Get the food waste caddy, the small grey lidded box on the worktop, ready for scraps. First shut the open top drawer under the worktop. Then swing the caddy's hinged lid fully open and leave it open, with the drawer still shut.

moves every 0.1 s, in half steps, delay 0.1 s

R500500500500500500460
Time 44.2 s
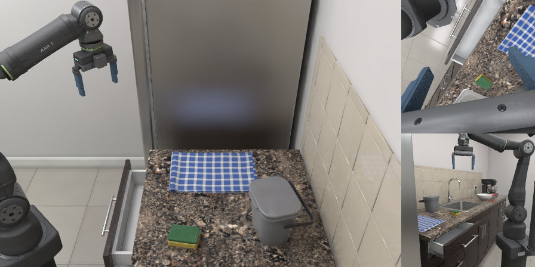C536 R416660531500600500571500571110

R502512504500502500460
R506534506501506498460
R510560511501512498500
R513584514501516498467
R512602516504520498500
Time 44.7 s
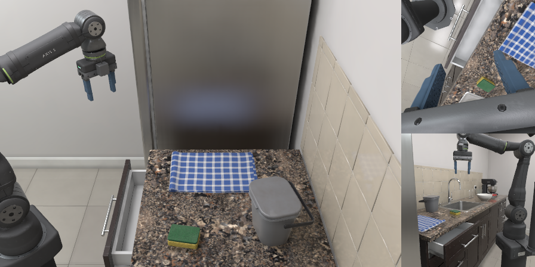C536 R418670533501600500575499566062

R505608512504522498500
R499612509504522498500
R497610505502520497500
R491612499504520498500
R484610495504522498500
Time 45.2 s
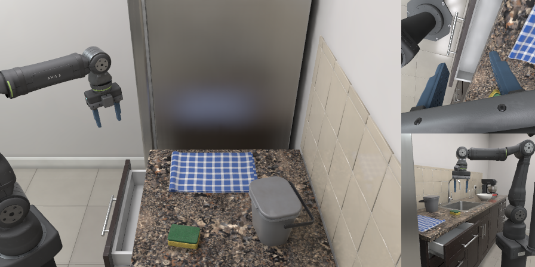C536 R419699535503600502586496551060

R477608491505522496500
R475608488505522496500
R471604483504522498500
R464602479503522499500
R460596474504520498500
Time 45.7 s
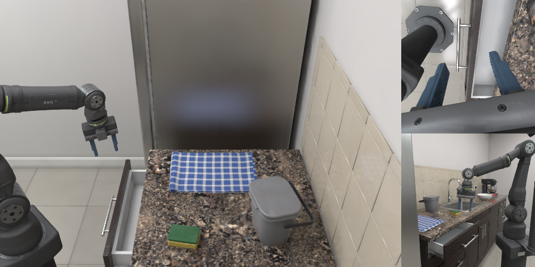C536 R412729532506600505595493531060

R455598469505520499500
R452592467505520499500
R447590464504522498500
R448588463504520498500
R453590466505518499500
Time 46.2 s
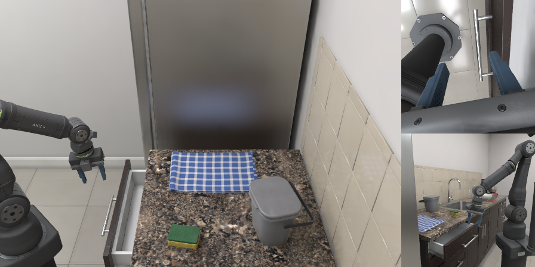C536 R399755524509599507599490512060

R462596471506516497500
R470604476508512493500
R484604484509508492500
R498598492509502489500
R515584495508500486500
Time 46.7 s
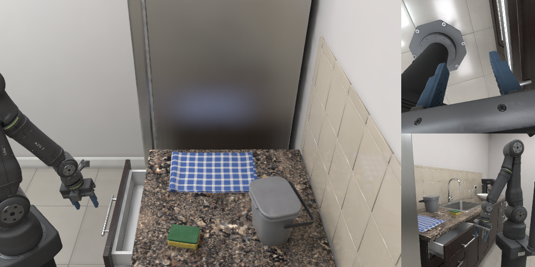C536 R391782517515598513599485500060

R533562496509498484500
R549534496507498483500
R563516500506498482500
R572508500504500481500
R585506501505500475500
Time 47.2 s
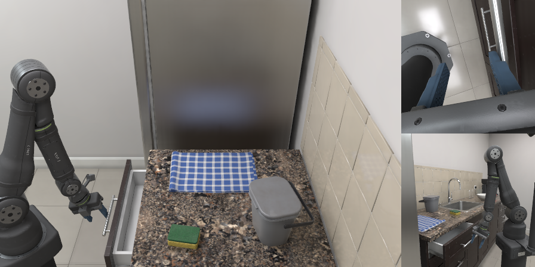C536 R402794516529594519596471500059

R590508501506498474500
R590508501504498472500
R588506500504500472500
R590506501503500471500
R582506499502500476500
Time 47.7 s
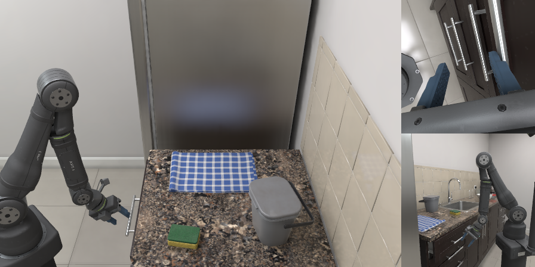C536 R425796516550583524586449500060

R563504500501500482500
R538502499500500488500
R514500499
R503500499501500498500
hold
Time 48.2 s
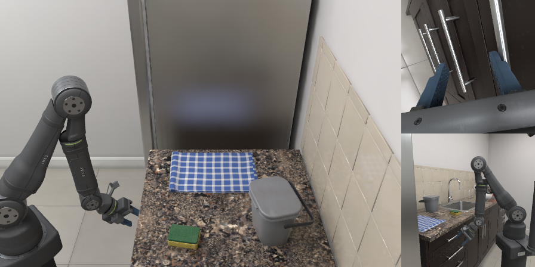C536 R436797516559577525579439500060

hold
R483488502501498498500
R465472500501496494500
R454452496503494490500
R455432490505496487500
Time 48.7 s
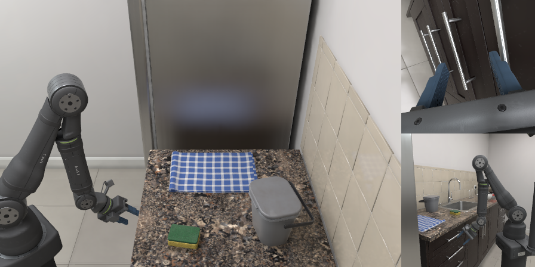C536 R432793516561574527577436501060

R476414477507500483500
R500402468508502479500
R512396459507504476500
R516394453505506475500
R523396453503508474500
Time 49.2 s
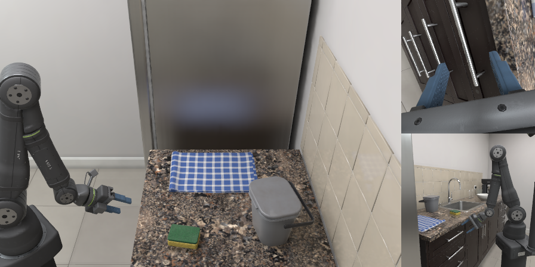C536 R429768508574560530564424496060

R533398455501508470500
R547402455499506469500
R562412462498506471500
R576422465499506474500
R586432471497504477500
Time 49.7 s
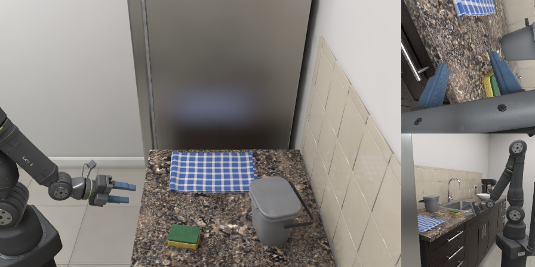C536 R441742497589539526542410492060

R596444475496502479500
R600454479497502482500
R603464479499502486500
R607470479499500486500
R605476478497500485500
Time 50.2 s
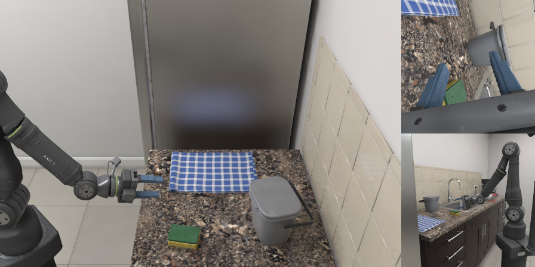C536 R468729490594524523526404494060

R605478475497500485500
R602480472497500485500
R602484467497500485500
R604488464497500485500
R602492460497500485500
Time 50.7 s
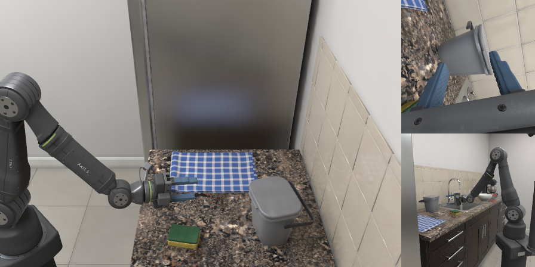C536 R496723482597511523513401497060

R596494459496500486500
R589498459496500486500
R566498467497500489500
R544502477498500492500
R519500488
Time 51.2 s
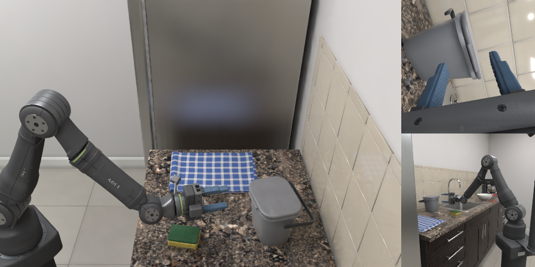C536 R518722472597501524501400500060

hold
hold
hold
R513500498
R527500493
R541502489
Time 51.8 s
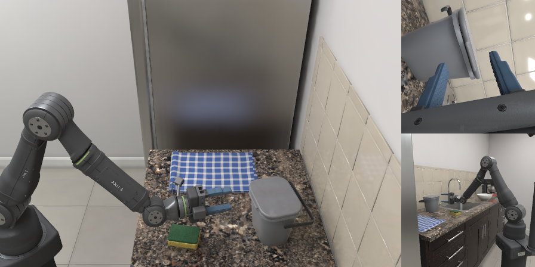C536 R521722471597500524500400500060

R550502485500498500500
R553502489
R550500494
R537500503
R526494503
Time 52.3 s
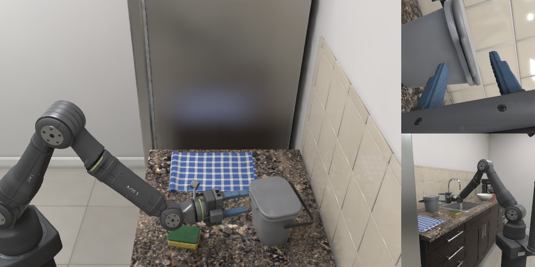C536 R533723469597500525500400500060

R514456504
R504424500
R499440502
R500476500
hold
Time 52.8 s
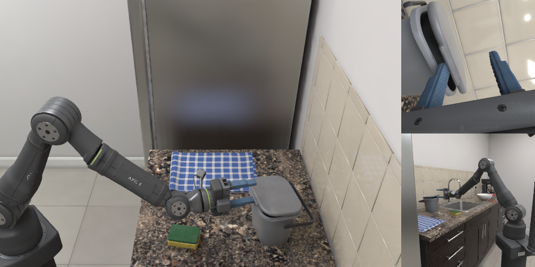C536 R537712469597500524500400500060

hold
R503480502
R510458503
R520436505
R533428507
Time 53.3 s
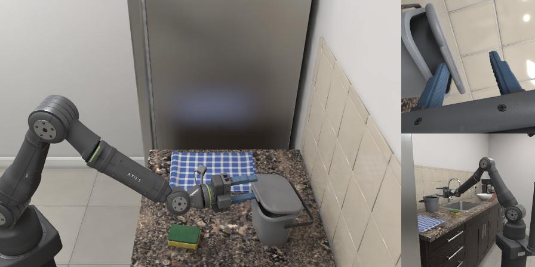C536 R538707469597500524500400500060

R544428512
R554434515
R561444515
R567452516
R563466516
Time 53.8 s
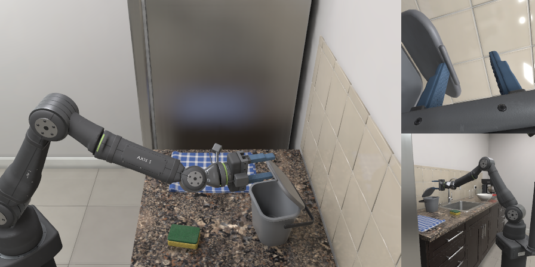C536 R551689473597500525500400500060

R556476514
R553486512
R552492514
R552496514
R550500513
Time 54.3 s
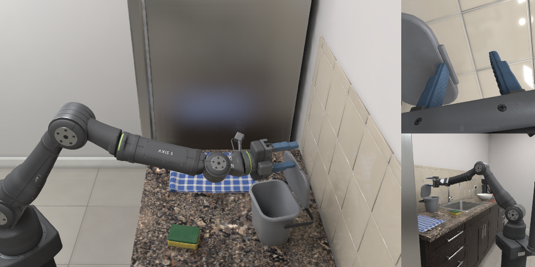C536 R566683476597500524500400500060

R547504511
R537506508
R521504503
hold
hold
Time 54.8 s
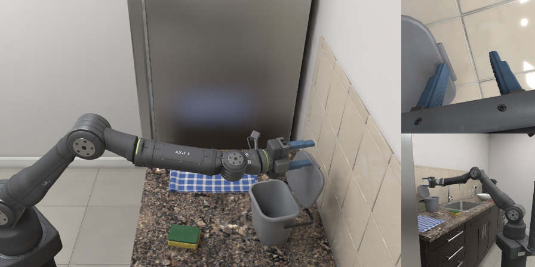C536 R577684479597500524500400500060

hold
R482492494500500500540
R463484488499500502540
R436472479499500502540
R418470473499500502537
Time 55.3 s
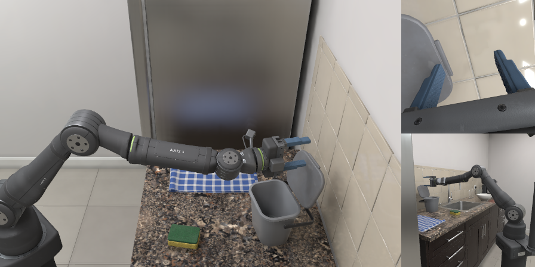C536 R572682477597501524501400500084

R407468473
R402474478
R404478479
R411482483501500498500
R431488488
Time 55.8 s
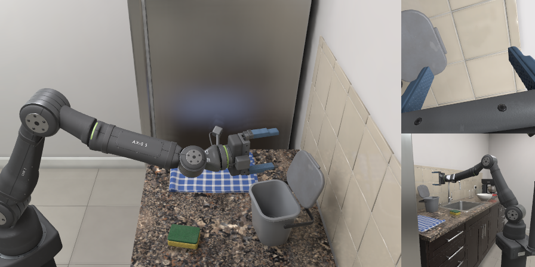C536 R546674471597501524500400500110

R454492492
R479498497
hold
R500502500
hold
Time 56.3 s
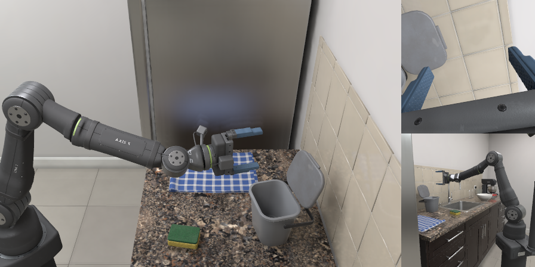C536 R538673469597500524500400500110

hold
hold
hold
hold
hold
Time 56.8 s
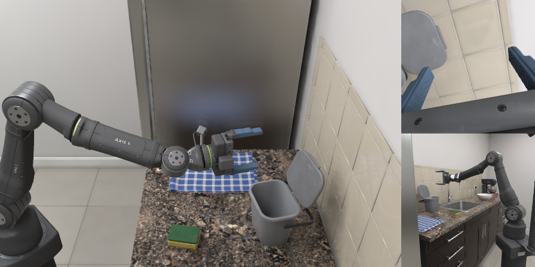C536 R538673469597500524500400500110

hold
hold
hold
hold
hold
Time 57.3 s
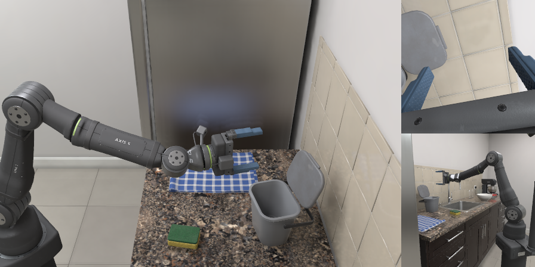C536 R538673469597500524500400500110

done
